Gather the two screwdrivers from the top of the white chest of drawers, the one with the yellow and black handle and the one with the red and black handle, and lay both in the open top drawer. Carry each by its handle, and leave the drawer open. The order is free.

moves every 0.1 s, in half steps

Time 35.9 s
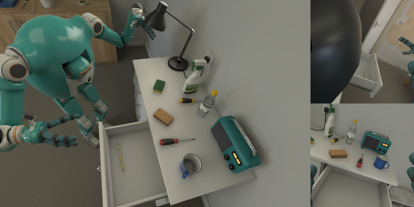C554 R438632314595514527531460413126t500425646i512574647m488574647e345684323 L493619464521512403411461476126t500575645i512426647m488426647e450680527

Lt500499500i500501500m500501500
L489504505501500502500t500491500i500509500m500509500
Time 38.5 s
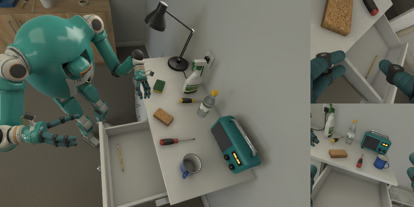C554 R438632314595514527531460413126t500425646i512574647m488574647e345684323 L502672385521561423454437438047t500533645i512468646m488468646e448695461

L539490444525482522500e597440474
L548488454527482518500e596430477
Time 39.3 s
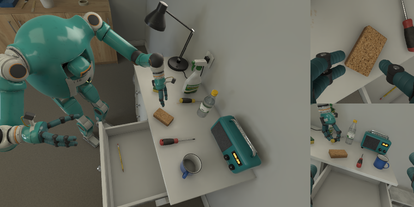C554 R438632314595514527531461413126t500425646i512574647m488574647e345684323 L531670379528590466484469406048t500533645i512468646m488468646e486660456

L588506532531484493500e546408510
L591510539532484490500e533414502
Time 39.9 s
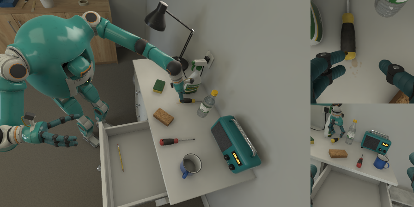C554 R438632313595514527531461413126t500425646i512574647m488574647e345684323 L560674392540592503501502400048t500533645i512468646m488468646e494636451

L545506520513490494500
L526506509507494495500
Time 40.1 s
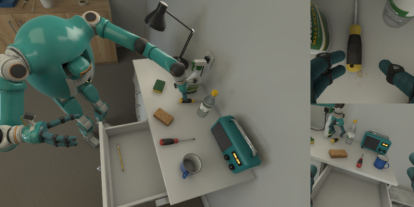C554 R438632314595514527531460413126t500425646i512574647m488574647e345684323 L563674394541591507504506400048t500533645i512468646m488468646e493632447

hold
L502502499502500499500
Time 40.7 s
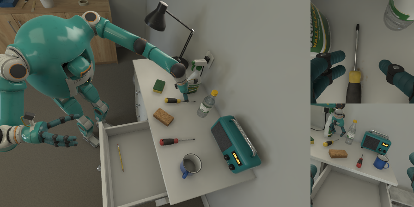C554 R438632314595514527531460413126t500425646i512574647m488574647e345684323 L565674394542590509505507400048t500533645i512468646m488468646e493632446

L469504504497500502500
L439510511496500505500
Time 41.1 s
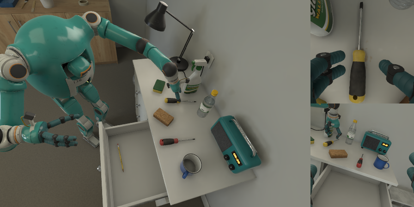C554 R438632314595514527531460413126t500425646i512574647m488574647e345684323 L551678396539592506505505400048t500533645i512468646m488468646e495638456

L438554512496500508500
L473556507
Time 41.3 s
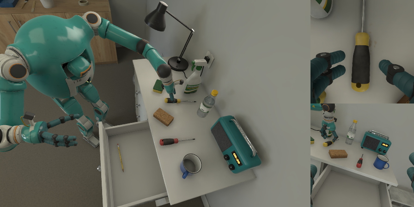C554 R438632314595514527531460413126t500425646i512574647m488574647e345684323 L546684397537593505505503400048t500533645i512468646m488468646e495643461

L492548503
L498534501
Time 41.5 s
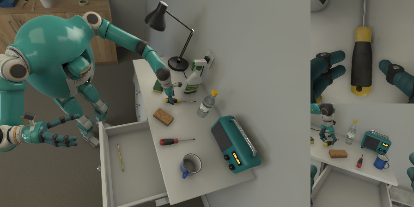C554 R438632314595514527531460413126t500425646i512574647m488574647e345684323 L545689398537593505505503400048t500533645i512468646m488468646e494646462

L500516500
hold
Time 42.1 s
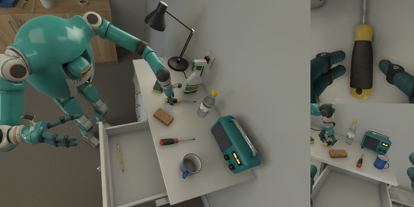C554 R438632314595514527531460413126t500425646i512574647m488574647e345684323 L545690398537593505505503400047t500533645i512468646m488468646e494647462

Li500504500m500504500
Lt500495500i500504500m500504500
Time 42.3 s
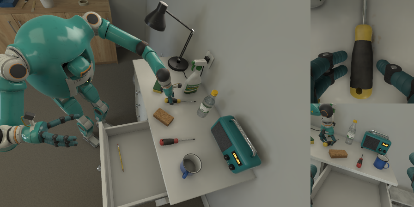C554 R438632314595514527531460413126t500425646i512574647m488574647e345684323 L545690398537593505505503400040t500529645i512472646m488472646e494647462

Lt500495500i500504500m500504500
Lt500495500i500504500m500504500
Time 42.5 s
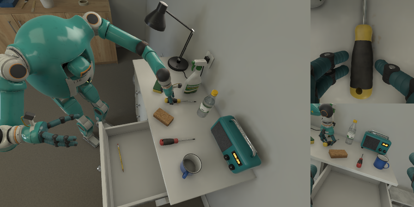C554 R438632314595514527531460413126t500425646i512574647m488574647e345684323 L545690398537593505505503400035t500526645i512474646m488474646e494647462

Lt500495500i500504500m500504500
Lt500495500i500504500m500504500
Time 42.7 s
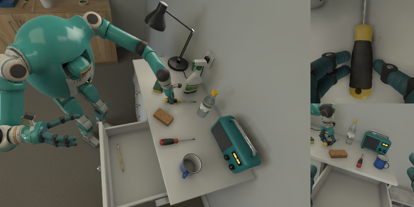C554 R438632314595514527531460413126t500425646i512574647m488574647e345684323 L545690398537593505505503400030t500523645i512476646m488476646e494647462

Lt500501500i500504500m500499500
Lt500501500i500504500m500499500
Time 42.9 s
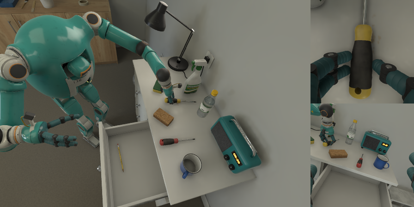C554 R438632314595514527531460413126t500425646i512574647m488574647e345684323 L545690398537593505505503400029t500523646i512478646m488476647e494646462

Li500504500
Lt500493498i500503499m500505499
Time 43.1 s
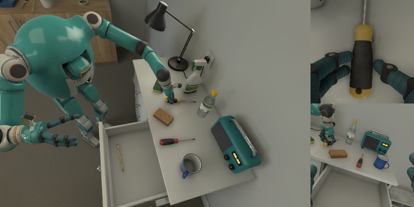C554 R438632314595514527531460413126t500425646i512574647m488574647e345684323 L545690398537593505505503400030t500524646i512479646m488475646e494646462

Lt500483494i500510497m500512497
Lt500481493i500512496m500514496
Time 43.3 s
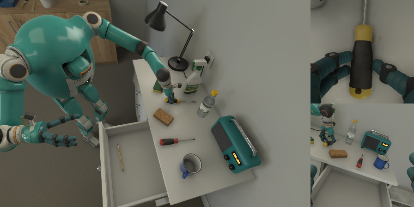C554 R438632314595514527531460413126t500425646i512574647m488574647e345684323 L545690398537593505505503400026t500521645i512480646m488477646e494647463

L500496500t500480492i500515494m500516495
L499476498t500479491i500517493m500517494
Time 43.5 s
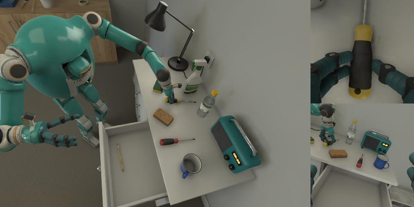C554 R438632314595514527531460413126t500425646i512574647m488574647e345684323 L545690398537593505505503400025t500520645i512480646m488477646e494646462

L496450498m500518494
L493430497i500517494
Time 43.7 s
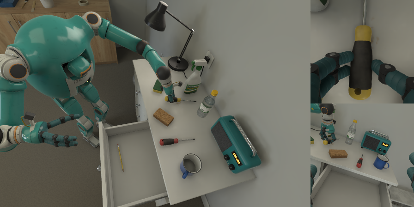C554 R438632314595514527531460413126t500425646i512574647m488574647e345684323 L545685398536593505505503400025t500520645i512480646m488477646e495644462

L493426497t500477490i500518493m500518494e512452499
L497454500t500474488i500520492m500521493e510462500
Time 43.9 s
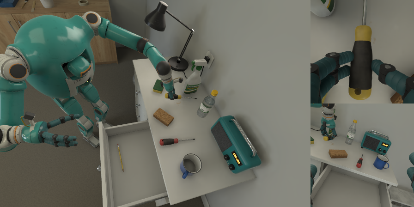C554 R438632314595514527531460413126t500425646i512574647m488574647e345684323 L544678397537593505505503400025t500520645i512480646m488477646e496639462

L500484500t500472486i500522491m500523492
Lt500471485i500523490m500524491
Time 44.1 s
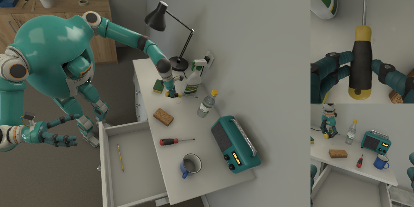C554 R438632314595514527531461413126t500425646i512574647m488574647e345684323 L544675397536593505505503400024t500520645i512481646m488478646e497637462

hold
L499496498
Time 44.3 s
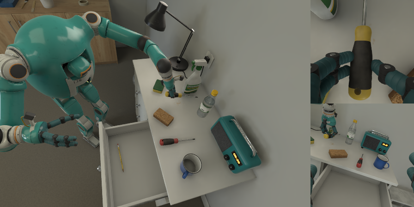C554 R438632314595514527531461413126t500425646i512574647m488574647e345684323 L544674397536593505505503400024t500520645i512481646m488477646e497637462

L494478495500506500500
L487460485499512498500
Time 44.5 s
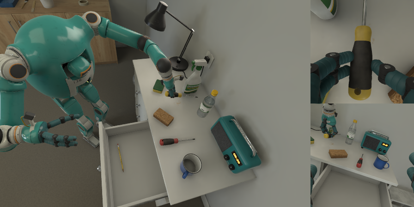C554 R438632314595514527531460413126t500425646i512574647m488574647e345684323 L544673397536593504503503400024t500520645i512481646m488477646e497636462

L469456463499518498500
L451468439499522498500
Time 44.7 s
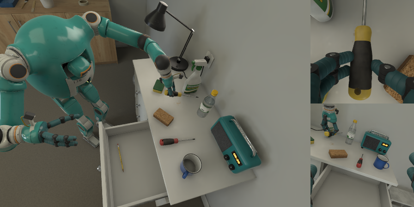C554 R438632314595514527531460413126t500425646i512574647m488574647e345684323 L541668393537593501497503400024t500520645i512481646m488477646e497634461

L440482425500524497500
L436494422500524497500
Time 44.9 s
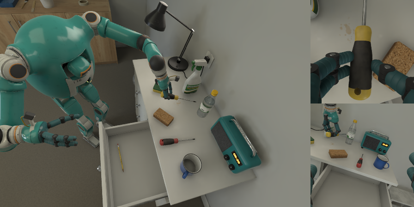C554 R438632314595514527531460413126t500425646i512574647m488574647e345684323 L534666385538592498487503401024t500520645i512481646m488477646e496633456

L436498422499526498500
L437500424499526498500
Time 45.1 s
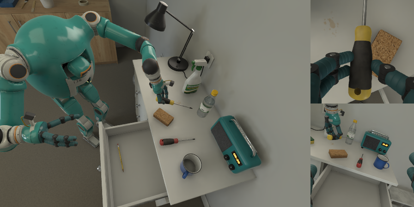C554 R438632314595514527531460413126t500425646i512574647m488574647e345684323 L527665376538592494478503403024t500520645i512481646m488477646e494633450

L436498422499524498500e478504447
L436500422497524500500
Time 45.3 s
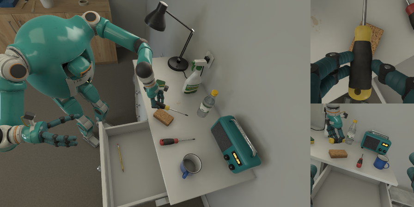C554 R438632314595514527531460413126t500425646i512574647m488574647e345684323 L520665367538592490469503405024t500520645i512481646m488477646e492633444

L436500422496526498500
L437500424498526497500
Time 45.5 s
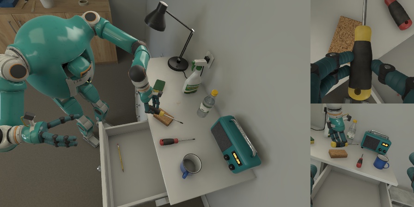C554 R438632313595514527531460413126t500425646i512574647m488574647e345684323 L513665359538592485460502408024t500520645i512481646m488477646e489633439

L437506424499524498500
L439514423499524498500
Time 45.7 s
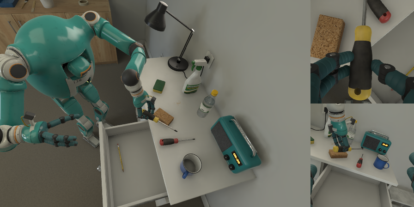C554 R438632314595514527531460413126t500425646i512574647m488574647e345684323 L506666350537591482451502413024t500520645i512481646m488477646e486632433

L443528428498524497500
L447546434498526497500
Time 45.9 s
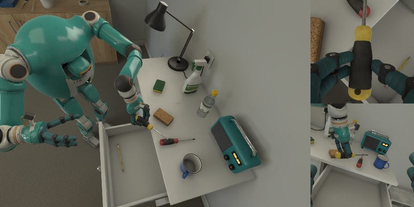C554 R438632313595514527531460413126t500425646i512574647m488574647e345684323 L500669342536591478443502418024t500520645i512481646m488477646e482632427

L457566449499526498500e470536475
L469582463499524498500e475548488
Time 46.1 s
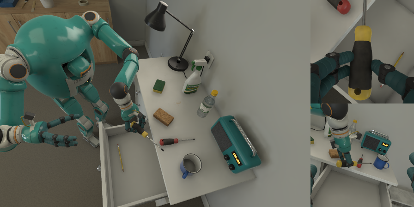C554 R438632314595514527531460413126t500425646i512574647m488574647e345684323 L495676336534590475436503424024t500520645i512481646m488477646e478635424

L481594479497524500500
L492596491496524498500
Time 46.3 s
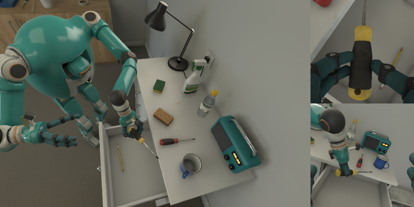C554 R438632313595514527531460413126t500425646i512574647m488574647e345684323 L492686333532590471429503430024t500520645i512481646m488477646e476641424

L499600498498520497500
L500600500499514498500
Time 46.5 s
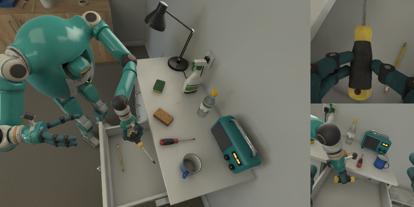C554 R438632314595514527531460413126t500425646i512574647m488574647e345684323 L492697332531590468424503436024t500520645i512481646m488477646e476646426

L497600500498508501500
L500596500
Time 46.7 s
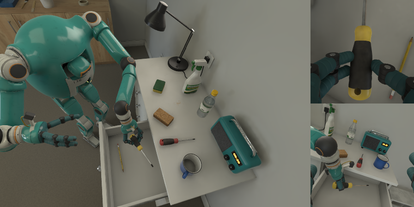C554 R438632313595514527531460413126t500425646i512574647m488574647e345684323 L492709332529590467421503438024t500520645i512481646m488477646e474651426

L500586500
L498572501
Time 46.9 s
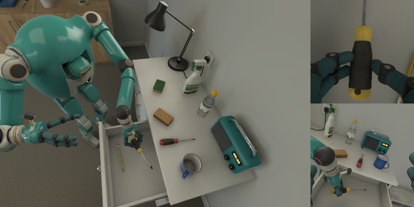C554 R438632314595514527531460413126t500425646i512574647m488574647e345684323 L492719332529590467421503438024t500520645i512481646m488477646e471655425

L498552501
L500534500
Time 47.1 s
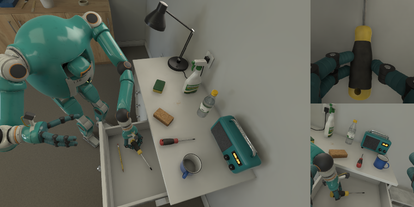C554 R438632314595514527531460413126t500425646i512574647m488574647e345684323 L492725333529590467421503438024t500520645i512481646m488477646e468657425

L500516500
hold
